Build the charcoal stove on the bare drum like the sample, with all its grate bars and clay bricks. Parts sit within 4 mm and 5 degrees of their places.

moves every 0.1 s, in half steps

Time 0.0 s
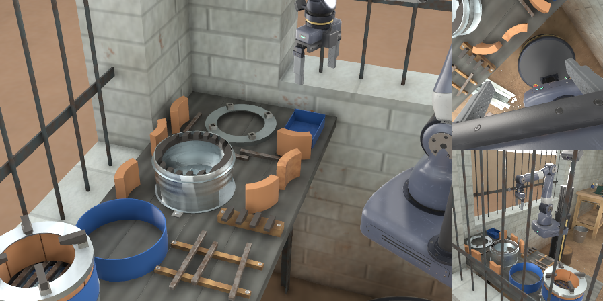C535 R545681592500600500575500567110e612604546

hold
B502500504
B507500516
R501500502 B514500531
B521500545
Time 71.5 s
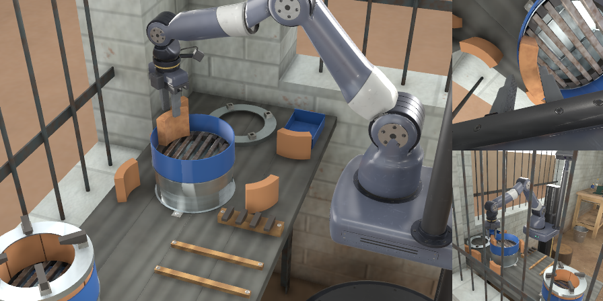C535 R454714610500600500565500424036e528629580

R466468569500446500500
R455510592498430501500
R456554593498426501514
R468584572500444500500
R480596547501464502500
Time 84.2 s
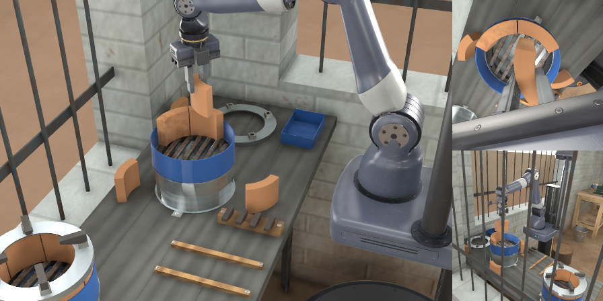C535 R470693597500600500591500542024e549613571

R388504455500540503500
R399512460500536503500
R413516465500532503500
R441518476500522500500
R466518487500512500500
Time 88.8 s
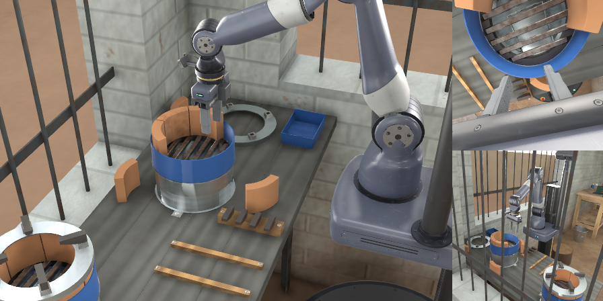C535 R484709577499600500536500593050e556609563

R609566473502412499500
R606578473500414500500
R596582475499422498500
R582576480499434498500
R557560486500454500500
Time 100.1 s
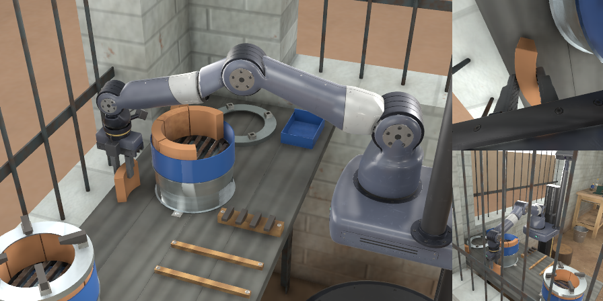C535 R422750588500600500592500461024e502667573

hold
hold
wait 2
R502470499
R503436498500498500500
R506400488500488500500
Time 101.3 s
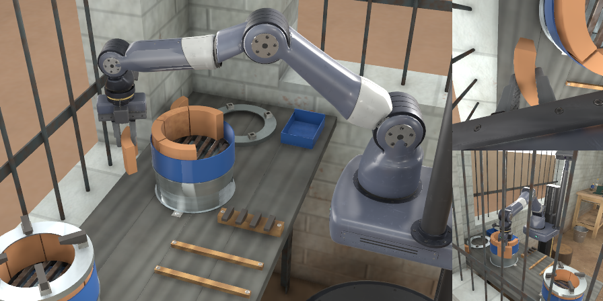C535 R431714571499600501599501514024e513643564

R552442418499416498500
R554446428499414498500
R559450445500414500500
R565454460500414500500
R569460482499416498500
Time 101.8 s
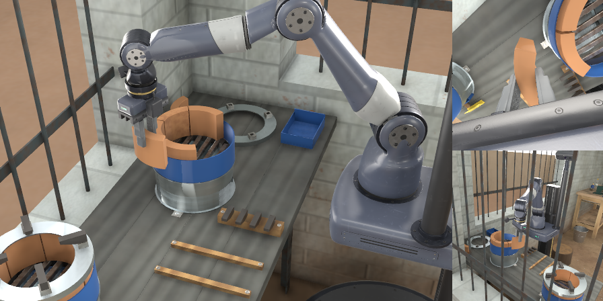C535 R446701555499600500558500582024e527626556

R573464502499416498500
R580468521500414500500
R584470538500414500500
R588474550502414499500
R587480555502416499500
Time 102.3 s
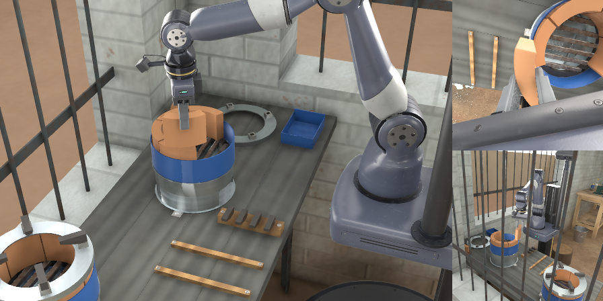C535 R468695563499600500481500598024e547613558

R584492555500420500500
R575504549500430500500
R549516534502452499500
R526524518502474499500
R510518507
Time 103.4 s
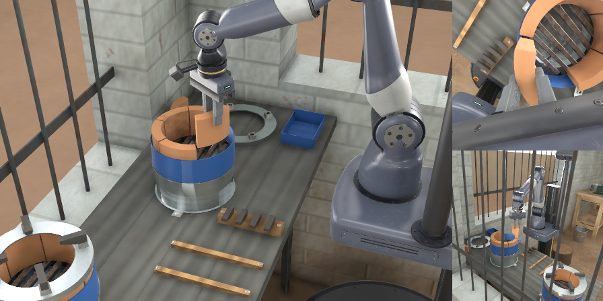C535 R482702573499600500439499579024e558608561

R502552503
R503556500
R504554499
R502546496
R501536494
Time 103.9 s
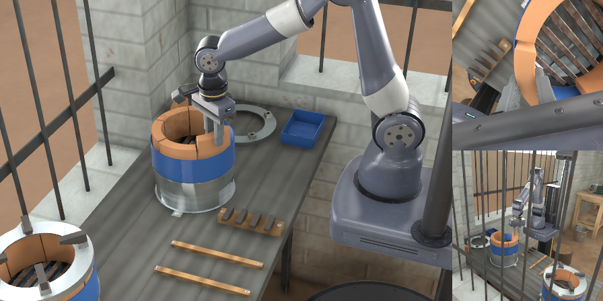C535 R482717573499600500439499579024e552611562

R500522497
R502514499
hold
hold
hold
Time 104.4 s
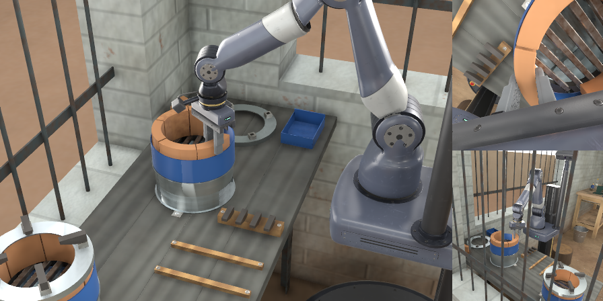C535 R482721572499600500439499579024e549612562

R503498500499500498512
hold
hold
R501500502
hold
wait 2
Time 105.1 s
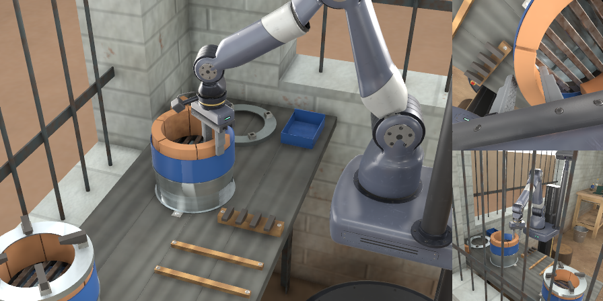C535 R482721572500600500439500579036e549612562

R503476500
R500452507501498502500
R491440536502494503500
R482442570502490503500
R476454599505484504500
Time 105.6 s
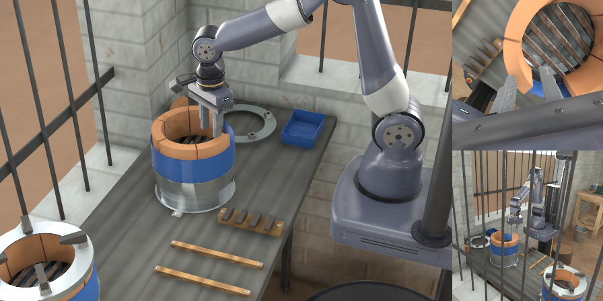C535 R480710580498600501436498577036e553611564

R471468617506480505514
R470482626507480507500
R468492627507482507500
R467504625507482507500
R468516622506480508500
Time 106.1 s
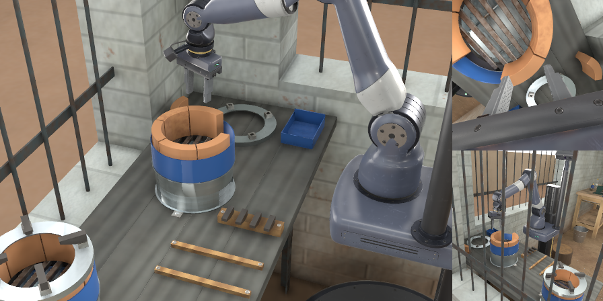C535 R471705613492600506423490563050e546616576

R469526621506480508500
R470536618506482508500
R470548616506482508500
R469554611506482508500
R471560607506484508500
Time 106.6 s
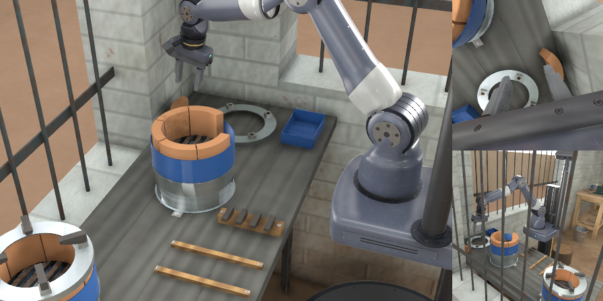C535 R463716646484598508414482548050e536629594

R472564604504484509500
R474564593503484508500
R477560581505488506500
R485550555504492505500
R491534529
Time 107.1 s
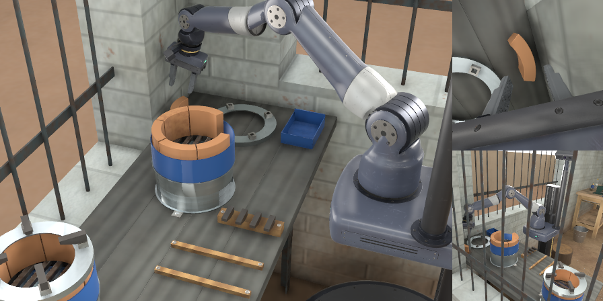C535 R457732669478597508410476536050e529649610

R494516509501498502500
hold
hold
R502498499
R499502498501500502496
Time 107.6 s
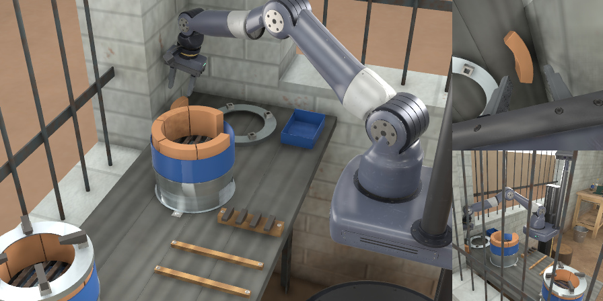C535 R456735671477597509410476535050e528652611

R488522494
R479542488
R483552490
R493550493
R499542496
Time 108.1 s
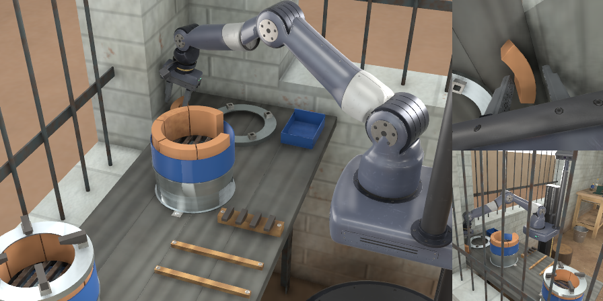C535 R452746669477597509410475535046e525658612

R500534497
R502518499
hold
hold
R502498499500502500460
R502498499500502500460
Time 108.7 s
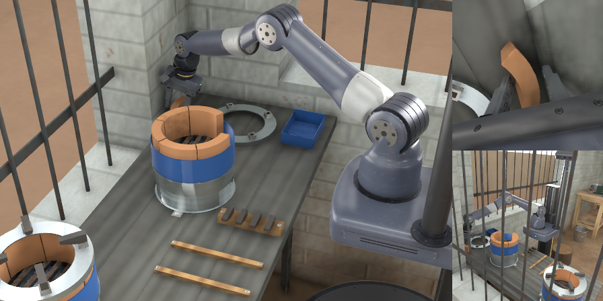C535 R452750669477597509410475535043e524660612

R502498499500500500460
R503498500500500500466
hold
hold
hold
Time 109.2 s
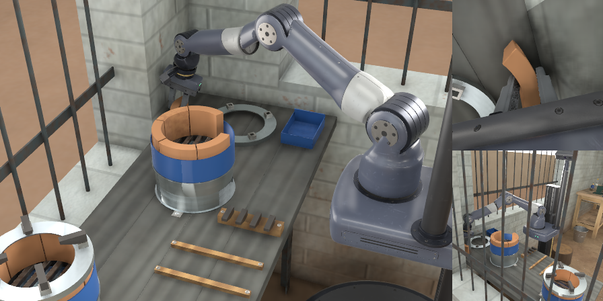C535 R452749669478597509410476536027e524660612

hold
R500472497501502502500
R505440489500510500500
R516404471499530498500
R531384451498552497500
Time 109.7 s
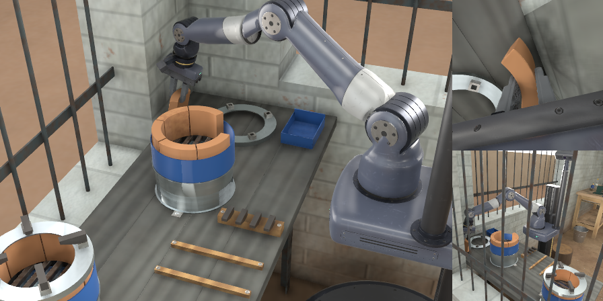C535 R455735665481597511416478550024e526652608

R540382432498570497500
R544392421495580496500
R548402416492586496500
R549408415492588496500
R550418412490588497500
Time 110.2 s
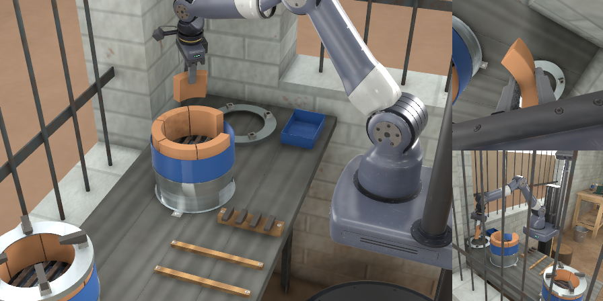C535 R467709643495599515475484596024e536628591

R548426409489590498500
R549438410490590500500
R549448410491590501500
R549458408492590503500
R546470407492590503500
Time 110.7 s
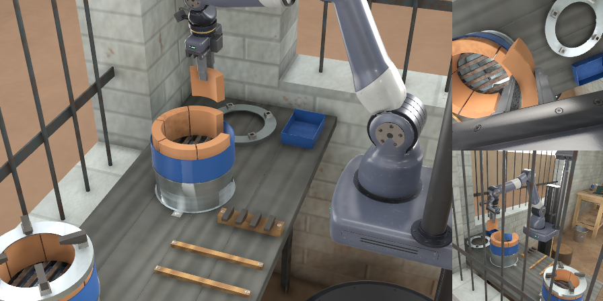C535 R479695618503600507555493583024e548615577

R545478408492590506500
R544486411492588506500
R542496415495584506500
R536508424496576508500
R527522448496552505500
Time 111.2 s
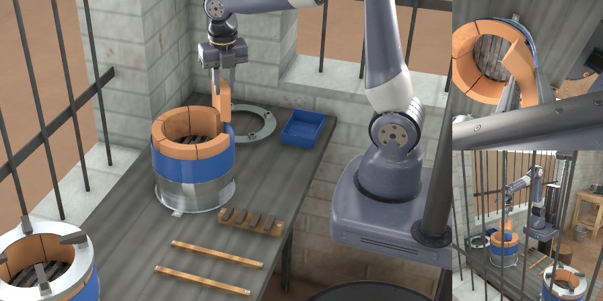C535 R490695596499600501597501522024e563608567

R514528475498528501500
R505518489
hold
R501498502
hold
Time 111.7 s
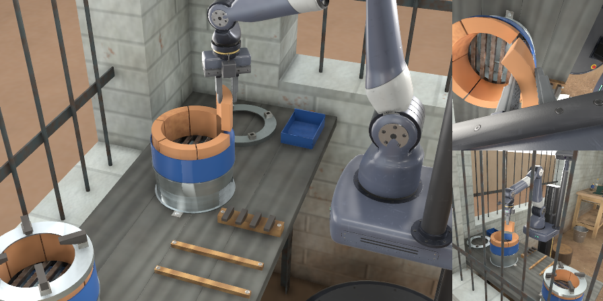C535 R491699594499600500599501515024e563607566

hold
hold
R503504500498502501500
R501510502498504501500
R501514502
R502518499
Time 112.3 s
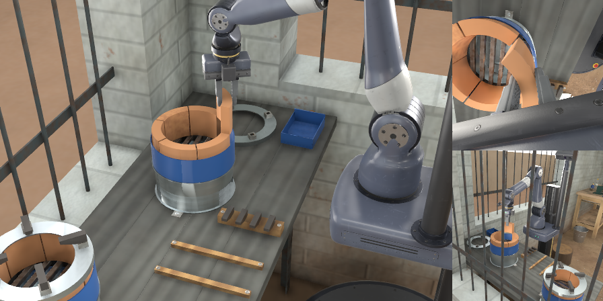C535 R491702594499600500599501513024e562608566

R502528499
R503540500
R503550500
R503552500
R502546499
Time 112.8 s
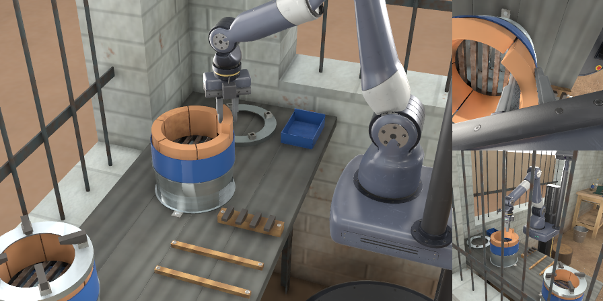C535 R491715594499600500599501513024e557610568

R502534499
R502524499
R503514500
R501504502
hold
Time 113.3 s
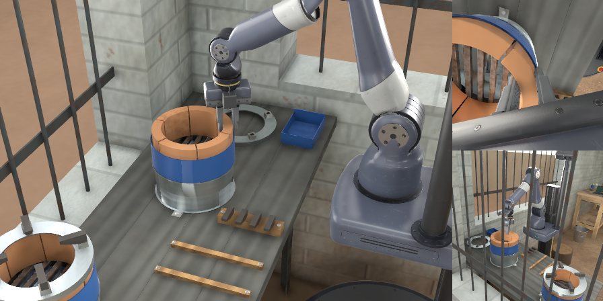C535 R491721594499600500599501513024e554611570

hold
hold
R502498499500500500512
hold
hold
hold
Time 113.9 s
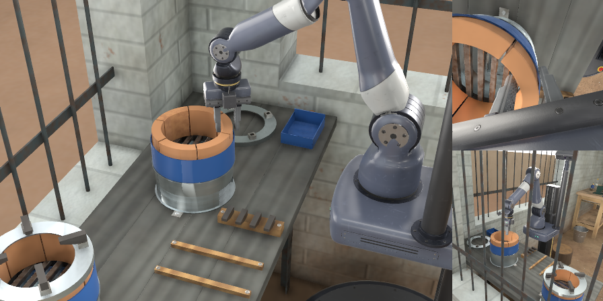C535 R491720594499600500599501513036e554611570

hold
hold
hold
R501500502
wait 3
R501480502
R502458506500498500500
R506452533500482500500
R510462565500460500500
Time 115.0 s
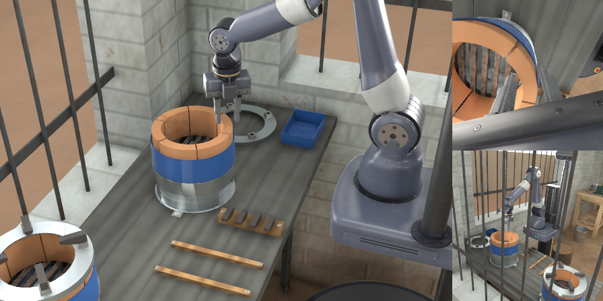C535 R491714597499600500598501519036e557610569

R514482594500444500500
R517506611500434500518
R518538610500434500500
R517564599502440499500
R513584587502446499500
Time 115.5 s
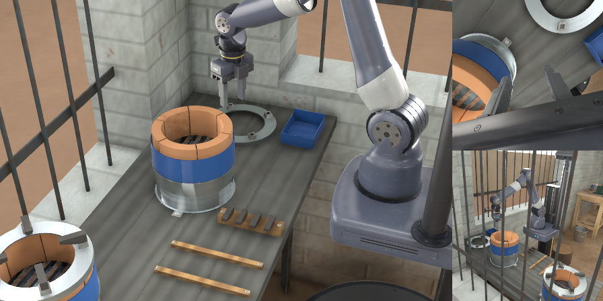C535 R495719624499600499573501569054e552615583

R511594576502452499500
R510592565503460500500
R509582550503468500500
R506564533501478502500
R503542518501488502500
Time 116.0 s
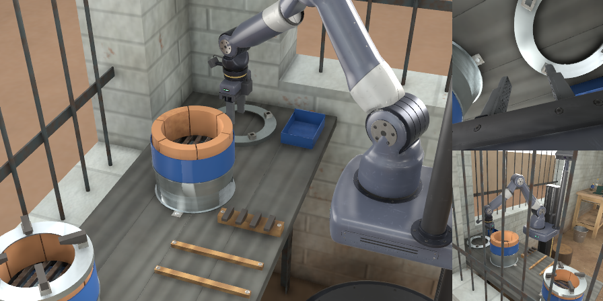C535 R497742641500600499545501589054e543627598

R502520506
hold
hold
R502498499
hold
hold
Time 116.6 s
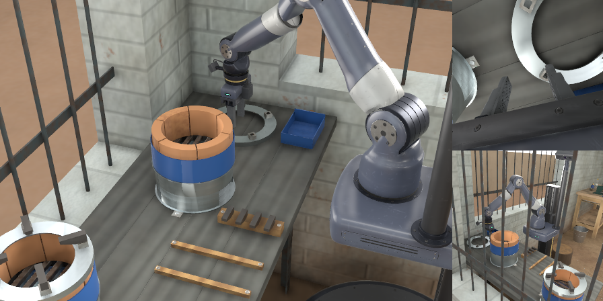C535 R497744642500600500543500590054e542628599

R487526507
R475556513
R471570514
R475570510500500500500
R487560507
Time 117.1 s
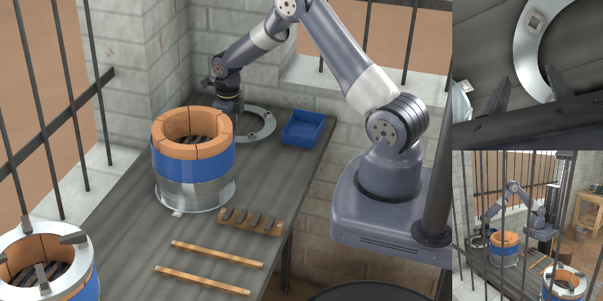C535 R491760644500600500543500590054e534639605

R498540501
R503518500
hold
R502498499
R502498499500500500460
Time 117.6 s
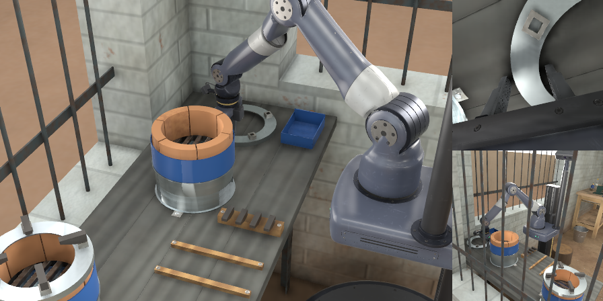C535 R491764645500600500543500590054e532642607

R502498499500500500460
R502498499500500500460
R502498499500500500460
R500498500500500500465
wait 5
R502498499
hold
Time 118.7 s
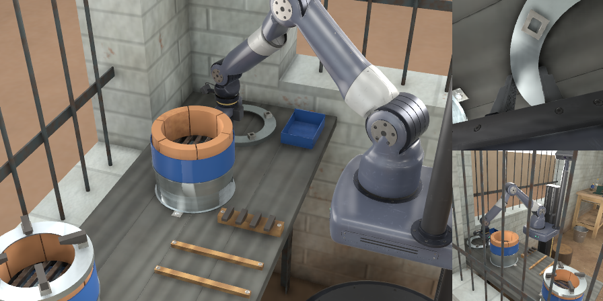C535 R491764645500600500544500590035e532642607

hold
R502470499
R502438499
R500402497502498499500
R500380493502492499500
R499368478503482500500
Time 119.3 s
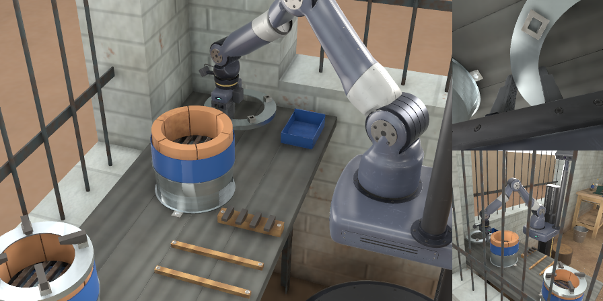C535 R491745644500600499541501591035e538632601

R500374463502472499500
R499384444502460499500
R498394430502448499500
R499402414502434499500
R500416404502426499500
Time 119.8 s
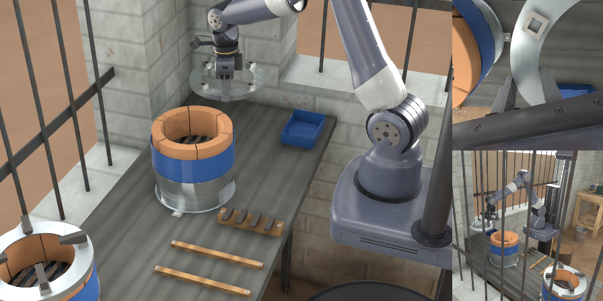C535 R490715627500600500499500600035e550616584

R498434395501422502500
R497454391501420502500
R497476386500416500500
R498498388500416500500
R499516397501422502500
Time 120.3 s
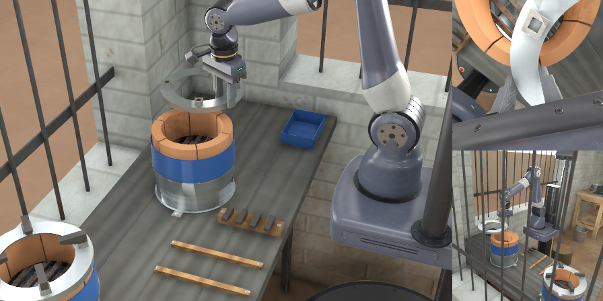C535 R490705597500600500429501570035e559609568

R499524410501432502500
R497528435501452502500
R499526461500474503500
R501516484500490503500
hold
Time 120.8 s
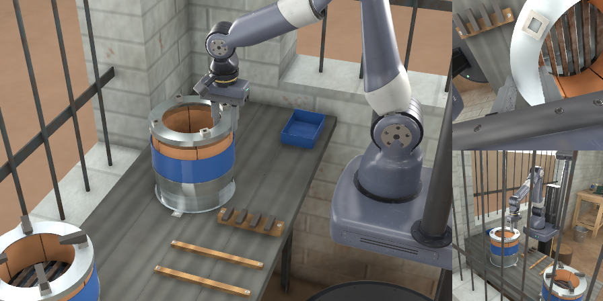C535 R489712582500600500407500538035e559609564

hold
hold
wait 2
R501502502502500503500
R501506502
R501508502
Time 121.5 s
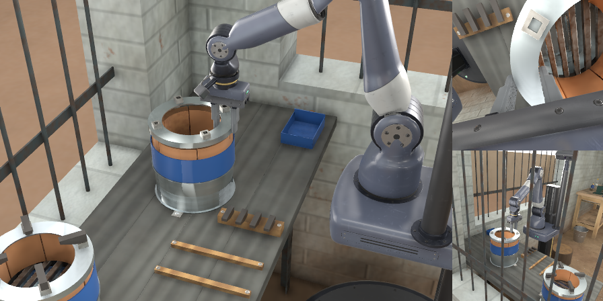C535 R489713582500600501407500538035e558609564

R500508503
R501508502
R501508502
R500508500
R500508500
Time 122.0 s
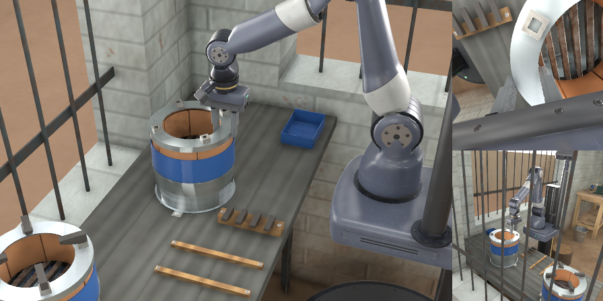C535 R489716582500600501407500538035e556609564

R501508502
R501506502
R503502500
hold
R500498500
hold
